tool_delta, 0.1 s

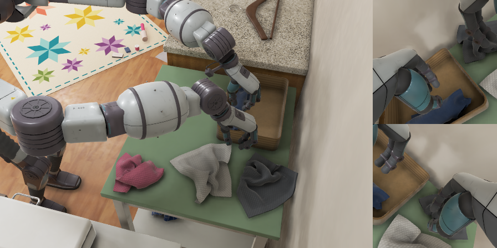R 157 952 741, -7 100 1, 100 7 -2, 19, tips 21 38 153, 30 78 154, 6 78 155. L 190 952 915, -6 100 7, -94 -7 32, 20, tips 21 -38 153, 30 -78 155, 5 -78 154. Camera 1079, 0 76 65, 100 1 0

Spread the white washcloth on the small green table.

R465493501499499497501t500499500i500500500m500500500 L538502499501498502501t500501500i500500500m500500500
